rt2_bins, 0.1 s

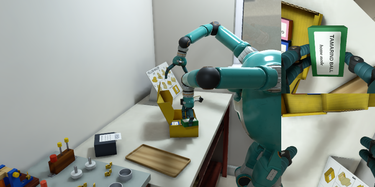R 488 -210 276, 26 2 -97, 96 10 26, 106, tips 0 -62 146, 12 61 147, -12 61 147. L 407 110 115, 1 0 -100, -32 95 -1, 48, tips 0 32 145, 12 -33 146, -12 -32 147. Base. Camera 394 1382 693, 20 -93 -30, -98 -18 -7

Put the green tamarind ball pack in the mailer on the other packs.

0 128 128 128 128 128 128 41 128 128 128 128 128 128 128 128 128 132 110 128 128 127 116 188 128 128 128 128 128 128 128 128 128 128 128 128
